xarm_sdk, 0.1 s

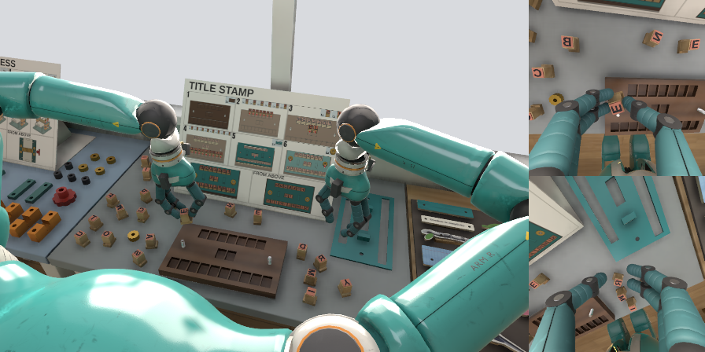R 477 -222 904, 0 -1 -100, -48 -88 1, 27, tips 0 -23 146, 12 22 146, -12 22 146. L 437 111 891, 6 -7 -100, 1 -100 8, 13, tips 0 16 145, 12 -13 146, -12 -15 147. Base. Camera -77 -196 1451, 76 19 -63, 25 -97 1
right.set_servo_cartesian([476.5, -222.3, 903.8, 179.7, -0.1, -28.8])
right.set_gripper_position(185)
right.move_thumb(0.0, -22.7, 145.6)
right.move_index(11.5, 21.8, 146.4)
right.move_middle(-11.5, 21.8, 146.4)
left.set_servo_cartesian([437.5, 111.1, 890.8, 175.6, -3.5, 1.0])
left.set_gripper_position(85)
left.move_thumb(0.0, 16.0, 145.5)
left.move_index(11.5, -12.6, 146.1)
left.move_middle(-11.5, -14.7, 146.5)
base.move(0.0, 0.0, 0.0)

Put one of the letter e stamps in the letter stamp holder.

right.set_servo_cartesian([476.7, -222.3, 904.2, 179.7, -0.1, -28.8])
right.set_gripper_position(190)
right.move_thumb(0.0, -23.0, 145.7)
right.move_index(11.5, 22.3, 147.1)
right.move_middle(-11.5, 22.4, 147.1)
left.set_servo_cartesian([438.5, 84.9, 893.3, 172.5, -3.1, 17.3])
left.set_gripper_position(74)
left.move_thumb(0.0, 14.1, 145.3)
left.move_index(11.5, -12.1, 146.3)
left.move_middle(-11.5, -13.3, 146.2)
base.move(-0.1, 0.2, 0.0)
